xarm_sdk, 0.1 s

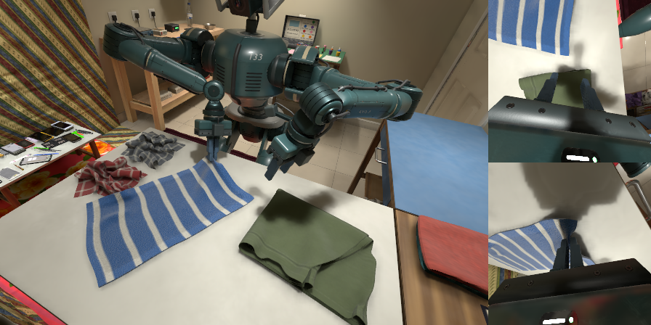R 361 29 808, 36 15 -92, -76 61 -20, 5. L 443 263 904, -8 -26 -96, -88 47 -6, 44. Base. Camera 889 336 1275, -73 -27 -62, -40 91 7
right.set_servo_cartesian([361.3, 28.9, 808.1, -168.0, 19.7, -124.7])
right.set_gripper_position(35)
left.set_servo_cartesian([443.0, 262.6, 904.0, -176.7, -15.6, -118.9])
left.set_gripper_position(342)
base.move(0.0, 0.0, 0.0)

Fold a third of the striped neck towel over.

right.set_servo_cartesian([358.6, 25.7, 805.1, -168.1, 19.5, -124.5])
right.set_gripper_position(36)
left.set_servo_cartesian([445.2, 260.7, 904.0, -176.8, -15.4, -119.0])
